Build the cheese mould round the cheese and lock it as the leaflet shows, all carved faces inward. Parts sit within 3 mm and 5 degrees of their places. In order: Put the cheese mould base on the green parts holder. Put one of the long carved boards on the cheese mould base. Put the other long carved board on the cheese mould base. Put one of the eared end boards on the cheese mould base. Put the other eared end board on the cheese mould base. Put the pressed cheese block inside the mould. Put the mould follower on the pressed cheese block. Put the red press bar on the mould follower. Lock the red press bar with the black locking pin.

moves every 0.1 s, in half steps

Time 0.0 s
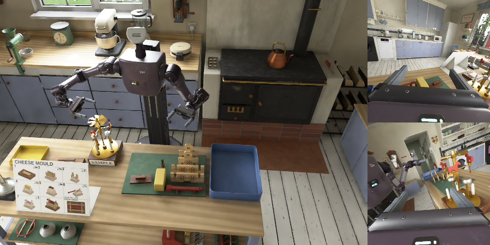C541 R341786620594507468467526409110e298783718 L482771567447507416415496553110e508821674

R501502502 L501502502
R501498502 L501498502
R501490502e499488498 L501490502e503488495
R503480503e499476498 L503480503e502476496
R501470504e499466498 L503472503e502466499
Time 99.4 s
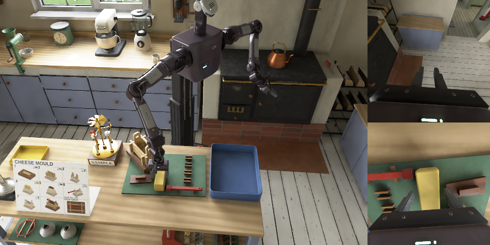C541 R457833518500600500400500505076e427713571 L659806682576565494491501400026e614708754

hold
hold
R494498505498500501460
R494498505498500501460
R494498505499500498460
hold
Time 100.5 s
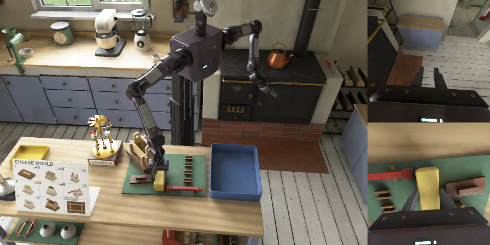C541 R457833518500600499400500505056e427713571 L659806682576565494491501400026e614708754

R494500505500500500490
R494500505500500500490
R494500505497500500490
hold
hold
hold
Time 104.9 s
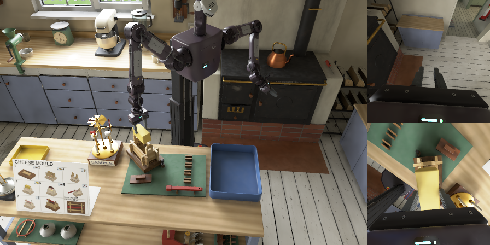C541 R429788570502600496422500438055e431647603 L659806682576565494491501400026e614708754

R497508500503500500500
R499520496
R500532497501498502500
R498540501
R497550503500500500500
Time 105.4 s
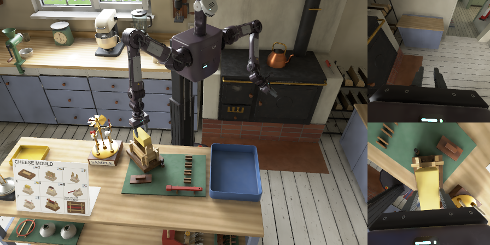C541 R429796568501600498422500437055e428653597 L659806682576565494491501400026e614708754

R497558505
R497562505
R498562504
R498560504
R500556503
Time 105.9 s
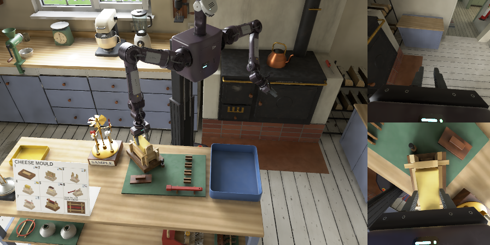C541 R429811569501600498422500437055e423667586 L659806682576565494491501400026e614708754

R499544506
R499528506
R498512504
hold
R498500504
hold
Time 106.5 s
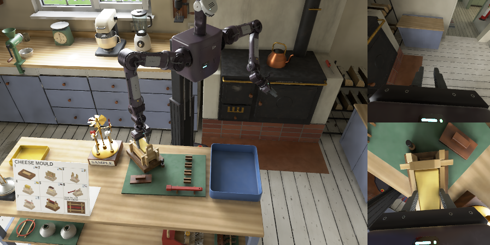C541 R429818569501600498422500437055e422674583 L659806682576565494491501400026e614708754

hold
hold
R498502504500500500515
hold
hold
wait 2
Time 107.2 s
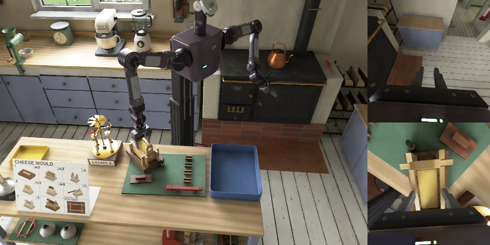C541 R429818569501600498422500437070e422674583 L659806682576565494491501400026e614708754

hold
R500490503
R498468501500498500500
R497444490499490498500
R496426470496478495500e511444535
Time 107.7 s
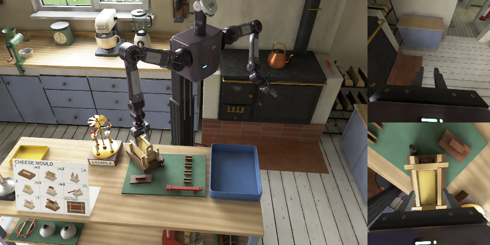C541 R429809566502600497426500433070e424667586 L659806682576565494491501400026e614708754

R496416451494470492500
R495416441495466491500
R494432430495464491500
R491458411495462491500
R491496406495462491500
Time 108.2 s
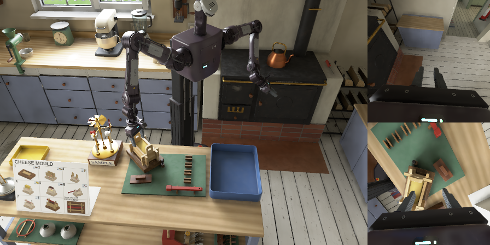C541 R428790546511599494453500412070e428655593 L659806682576565494491501400026e614708754

R494538411497460490500
R495572429495460488500
R496594451497464490500
R496604467495466491500
R498606473495464491500
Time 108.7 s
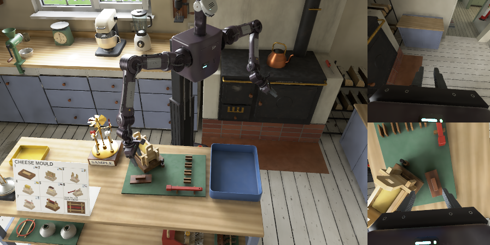C541 R427813529523597498487501401070e425677577 L659806682576565494491501400026e614708754

R498600476498468491500
R498592478499472493500
R500574487499480496500
R502552499
R501530504498498501500
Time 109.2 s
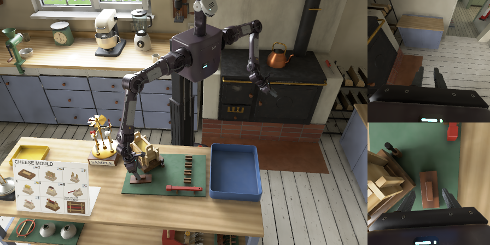C541 R428833524528596503506501400070e425702571 L659806682576565494491501400026e614708754

R502514506
R498506507
hold
R498502504
hold
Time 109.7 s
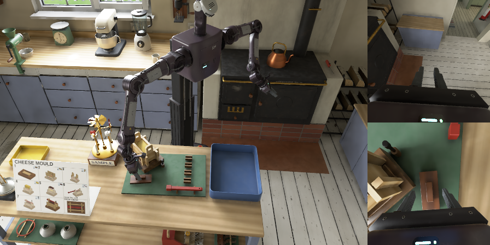C541 R428834524528596502506501400070e425704571 L659806682576565494491501400026e614708754

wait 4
R499498508
hold
hold
hold
R498500504498500501472
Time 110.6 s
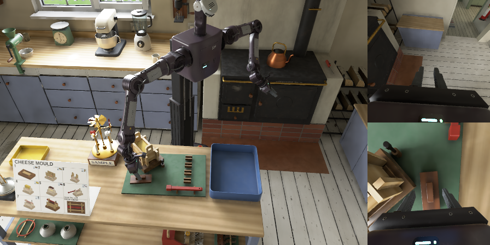C541 R428834525528596502506501400070e425704571 L659806682576565494491501400026e614708754

hold
hold
hold
hold
hold
R498504504
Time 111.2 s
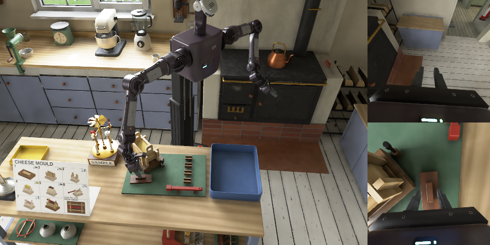C541 R428834525527596502506501400042e425703571 L659806682576565494491501400026e614708754

R501520504
R504536505497502500500
R505538506
R505530506
R502516506
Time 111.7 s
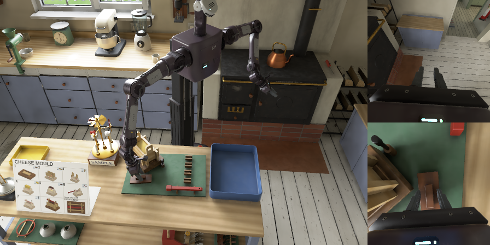C541 R429840524527596501505500400042e425711572 L659806682576565494491501400026e614708754

hold
hold
R497500505500500500460
R497500505500500500460
R499500506499500498460
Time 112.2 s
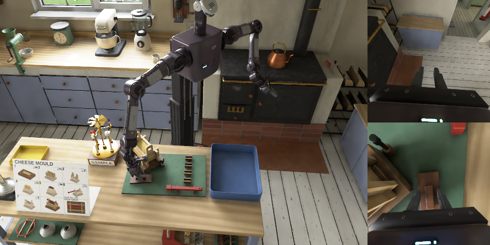C541 R430842525527596502505500400042e426712572 L659806682576565494491501400026e614708754

hold
R497500505498500501465
hold
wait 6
R497502505
R495502504
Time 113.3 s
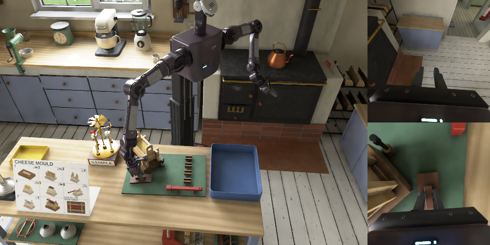C541 R430842525528596501505500400019e426712572 L659806682576565494491501400026e614708754

hold
hold
hold
R499478506
R499452508500504500500
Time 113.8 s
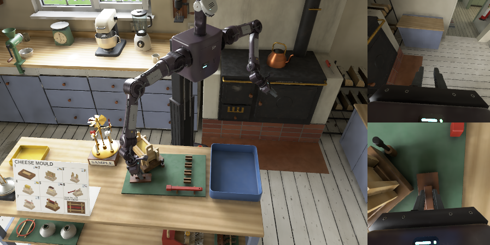C541 R430838524528596501505500400019e425710572 L659806682576565494491501400026e614708754

R502424514499512496500
R505408525499520493500
R507398530498524491500e499404514
R510396534498526488500
R508396532498528488500
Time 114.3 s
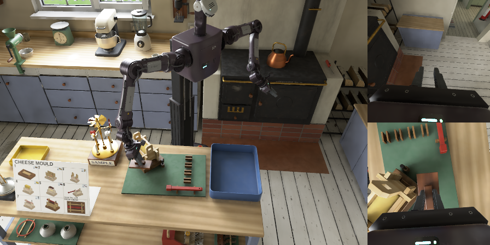C541 R431812531534594493483499401019e425683575 L659806682576565494491501400026e614708754

R508396532499528490500
R510396531498528488500
R510400536498530488500
R512414552497534487500e505428566
R516436572494536487500e504440570
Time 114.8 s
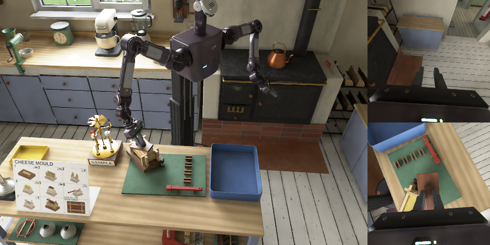C541 R435786542539590479454499411019e426658592 L659806682576565494491501400026e614708754

R519476588493536488500e499466555
R520514595494534490500e490494532
R520538593495530491500e480514514
R519548591495528491500
R518550590495526491500
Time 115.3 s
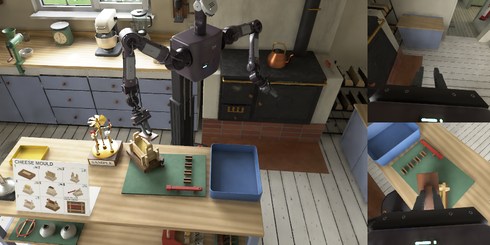C541 R441791567538584462429500429019e422657603 L659806682576565494491501400026e614708754

R514550585495524494500
R509554560496518495500
R504556533497510497500
R499544514
R497528505e494522492
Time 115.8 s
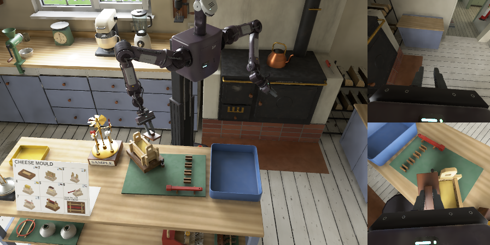C541 R443803578536582456422500437019e413673599 L659806682576565494491501400026e614708754

R498516504
hold
hold
hold
hold
hold
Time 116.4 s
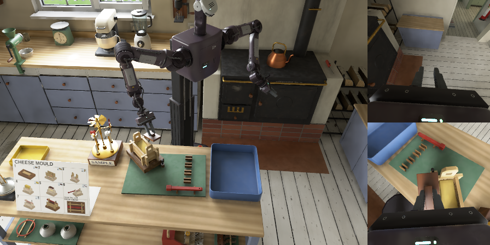C541 R443804578535582456422500437019e413674599 L659806682576565494491501400026e614708754

R496506501
hold
hold
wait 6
R482506491
R465508480
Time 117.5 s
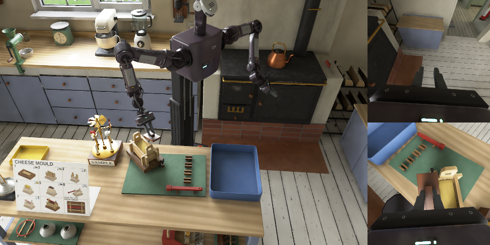C541 R443805577535582456422500437019e413674599 L659806682576565494491501400026e614708754

R457508473
R457508471500502500500
R457508471501502502500
R463510474503500503500
R473516483511500509500
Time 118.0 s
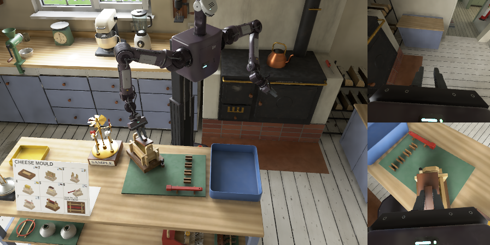C541 R431806568535583457422500438019e413674598 L659806682576565494491501400026e614708754

R489522493518500516500
R499526498524502519500
R500526500524500519500
R500520500521500516500
R498516501516500513500
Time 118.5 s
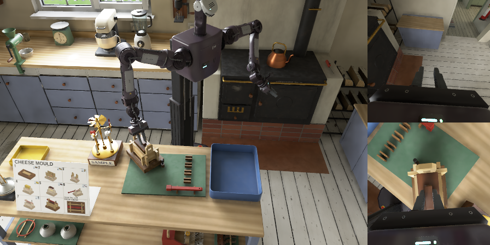C541 R430812566520595474422500438019e417671593 L659806682576565494491501400026e614708754

R497516503509500508500
R498520504
R497520503
R500518503
hold
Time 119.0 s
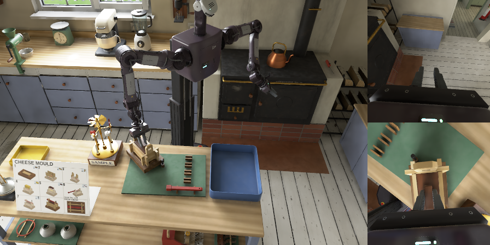C541 R430816567517596478422500438019e417674590 L659806682576565494491501400026e614708754

hold
R498506501501500502529
hold
hold
hold
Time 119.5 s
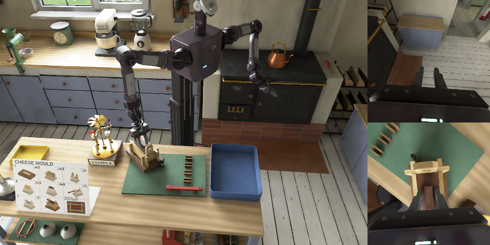C541 R430816566516596479422499438041e417674590 L659806682576565494491501400026e614708754

hold
hold
R497498505
R495478507e500480518
R495456504499498498500
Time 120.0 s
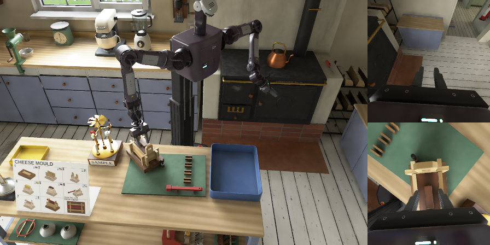C541 R430814566516596479422499438048e417672592 L659806682576565494491501400026e614708754

R508438485496492495500
R520426462494484492500
R529422444491478489500
R536426434490476488500
R540438423490476488500
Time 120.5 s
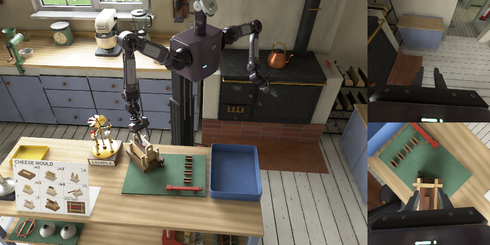C541 R437794555527593475432500427048e421658601 L659806682576565494491501400026e614708754

R542450416490474488500
R546470412490474485500e493524472
R550488406490474485500e486546455
R548512408492474484500
R546536415492474484500
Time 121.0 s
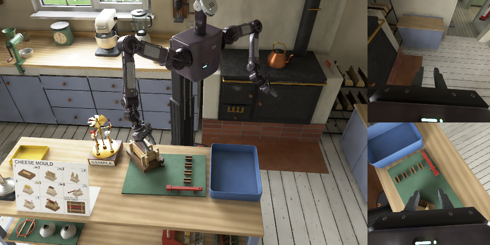C541 R450787530545586476453501412048e420664595 L659806682576565494491501400026e614708754

R540562430493474485500
R532582445493474485500
R527594457493474485500
R522598464496476485500
R521600466496478485500
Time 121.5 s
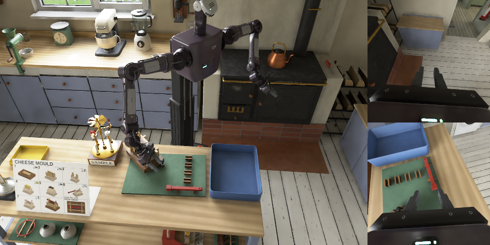C541 R459806514560578485474501403048e421692576 L659806682576565494491501400026e614708754

R521600466496478485500
R520592471497480487500
R518580477497484490500
R514560491498490494500
R511540501
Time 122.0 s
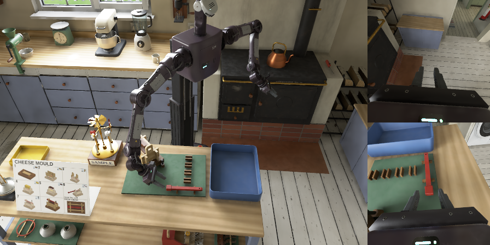C541 R465831506572569496494501400048e433726570 L659806682576565494491501400026e614708754

R508520504
R503508503
R498504504
hold
hold
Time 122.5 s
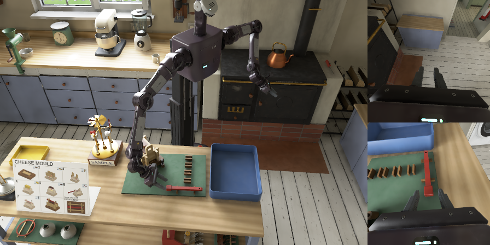C541 R467834505572570496494501400048e435729570 L659806682576565494491501400026e614708754

hold
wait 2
R498500507
R499498508
hold
hold
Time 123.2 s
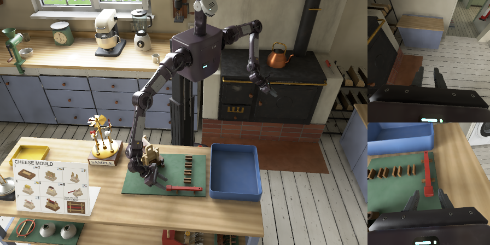C541 R467834505572570496494501400048e434728570 L659806682576565494491501400026e614708754

hold
R505514506
R514528507499498498500
R519534507
R518536509
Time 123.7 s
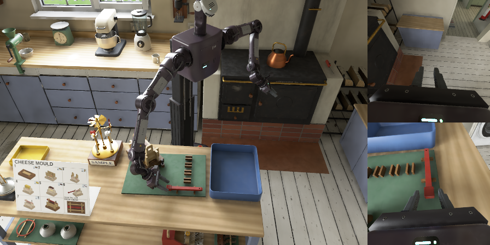C541 R469839506572569496495500400048e438734570 L659806682576565494491501400026e614708754

R515528508
R509518508
R504508507
hold
hold
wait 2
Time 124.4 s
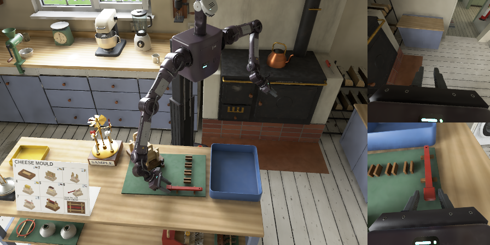C541 R472843506572569496495500400048e442739571 L659806682576565494491501400026e614708754

hold
R501500504
hold
R499498506
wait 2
R499498508500500500460
R499498508500500500460
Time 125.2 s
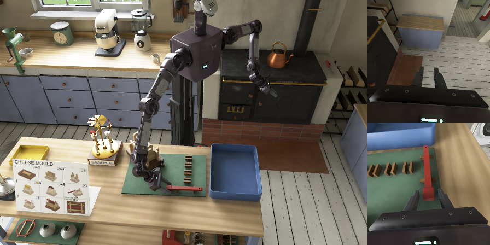C541 R472843505572569496495500400048e442740571 L659806682576565494491501400026e614708754

R499500508500500500460
hold
hold
R501498507500500500460
hold
hold
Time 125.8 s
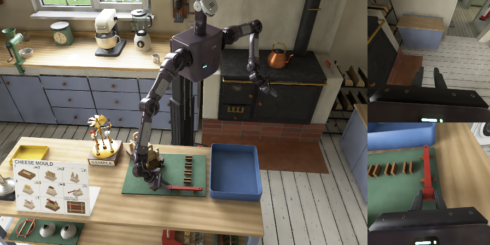C541 R472843505572569496495500400027e442740571 L659806682576565494491501400026e614708754

hold
hold
R499476506 L487500487499506498500
R501450504 L477492467499514498500
R509428508498500501500 L468490446500522500500
R523416518 L461490428499528498500
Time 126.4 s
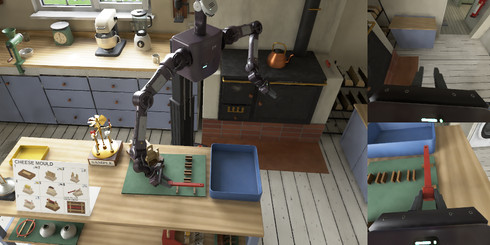C541 R474831506572570496494499400027e435726568 L655803672574565485480501402026e614710753

R528408524 L458490415499534498500
R533402527 L456488409499536498500
R536400527 L453486409499536498500
R537400526 L452486408497536497500
R538400523 L452486408497536497500
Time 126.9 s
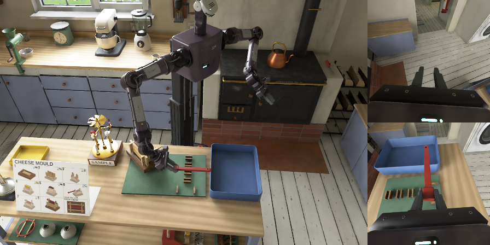C541 R483807511572570495494499400027e422700574 L645799649568564463452501412026e616719748

R538400523 L452486408499536498500
R538400523502496499500 L453486409499536498500
R538400523e496476511 L453486409497538500500
R539400522 L453486409497538500500
R538402523 L454486411497536500500e517540439
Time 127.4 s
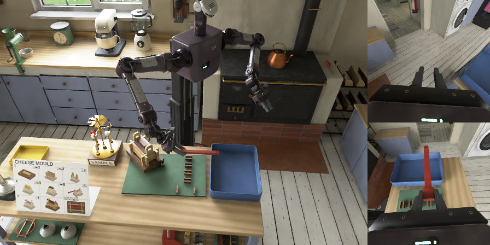C541 R494780517572570497495500400027e416687585 L633794622552563442425501434026e619727740

R542400525 L456486419499532498500
R546408530 L462488433499528498500
R559422537 L471494449497522500500
R573438543499498498500e507530471 L480498467498514501500
R584460550 L488500486500508500500
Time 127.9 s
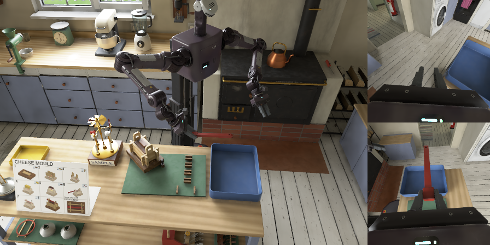C541 R509757525572569497496500400027e413683592 L624791604537562431412500453026e621733731

R590480552 L496502498
R595494554
R593498552
R592500554
R592502554
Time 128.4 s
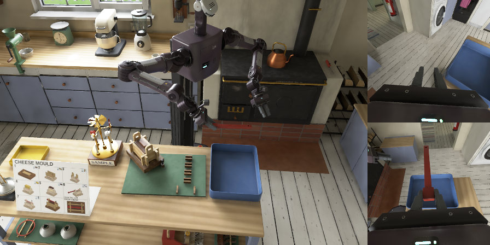C541 R536754539572569497496500400027e417690582 L624791604536562431411501454026e621733730

R593502555
R593500552499498498500
R593498552
R593500552
R586500550
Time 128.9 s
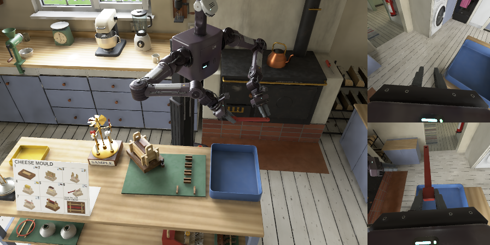C541 R563754552572569498497500400027e434707564 L624791604536562431411501454026e621733730

R577500545
R558500535
R537502526
R517500514500500500500
hold
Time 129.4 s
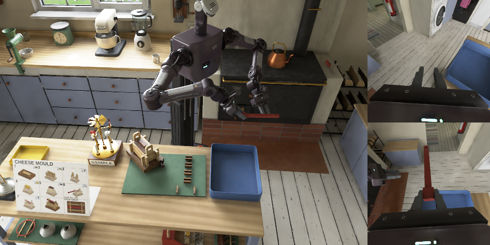C541 R578754560572569498497500400027e450717557 L624791604536562431411501454026e621733730

hold
R496500501
hold
B499499495
B498498486
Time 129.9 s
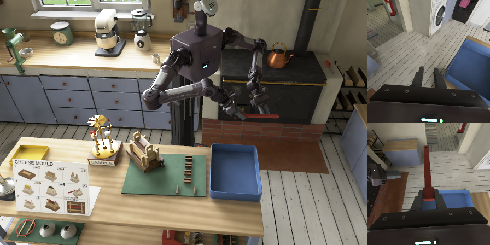C541 R576755560572569497496500400027e450717557 L623791603535562430411500455026e621733730

B496497476
B493496465
B490494454
B488492445
B488492440
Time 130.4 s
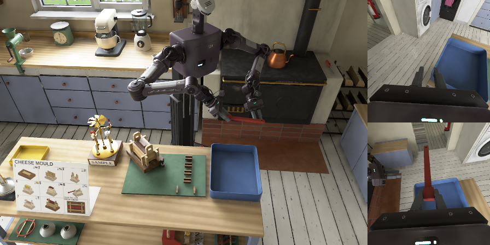C541 R552754553570569485480499402027e428716568 L605791587523562425404500471026e624734711

B488492436
B488492431
B487492427
B487493424
R492504496500500500500 B487494421
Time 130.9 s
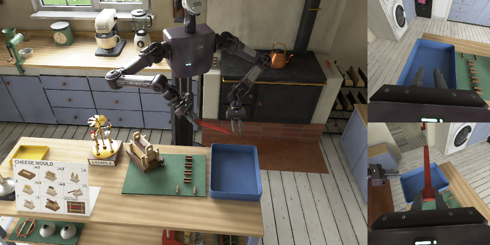C541 R512754547565569468457499410027e393717595 L572791567504562421400501495026e619735679

L493502495 B487494421
B487493424
R497502503 B488493428
B489494432
R498500504 B489494439
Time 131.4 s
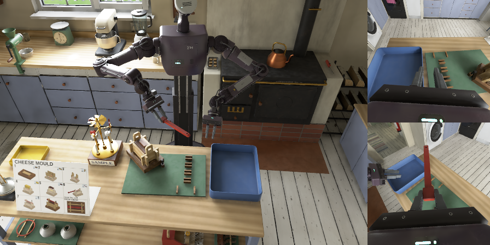C541 R466754552553569451433499426027e367717633 L530791555482562424403501523026e607736648

B490494447
B492495455
B494496464
B496497473
B498498484
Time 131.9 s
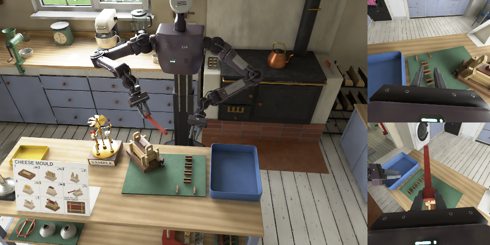C541 R441754562544569443421499438027e358717657 L505791554470562428408501539026e597736634

hold
hold
hold
hold
hold
